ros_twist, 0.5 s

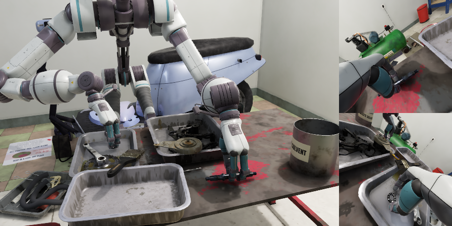R 538 -140 600, -1 0 -100, 97 26 -1, 38, tips 21 26 153, 30 88 155, 5 81 155. L 907 210 596, 0 0 -100, -100 1 0, 10, tips 22 -42 153, 30 -72 155, 6 -72 154. Camera 1605 -156 1096, -91 22 -35, 26 97 -5

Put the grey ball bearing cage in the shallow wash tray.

right_twist: {linear: {x: -0.001, y: -0.001, z: 0.135}, angular: {x: 0.00, y: 0.00, z: 0.00}}
right_gripper: {position: 0.044}
right_thumb: {thumb_x: -0.001, thumb_y: 0.004, thumb_z: -0.001}
right_index: {index_x: 0.000, index_y: 0.000, index_z: 0.000}
right_middle: {middle_x: 0.000, middle_y: 0.006, middle_z: 0.000}
left_twist: {linear: {x: 0.000, y: 0.001, z: -0.019}, angular: {x: 0.00, y: 0.00, z: 0.00}}
left_gripper: {position: 0.000}
left_thumb: {thumb_x: 0.000, thumb_y: 0.000, thumb_z: 0.000}
left_index: {index_x: 0.000, index_y: 0.000, index_z: 0.000}
left_middle: {middle_x: 0.000, middle_y: 0.000, middle_z: 0.000}
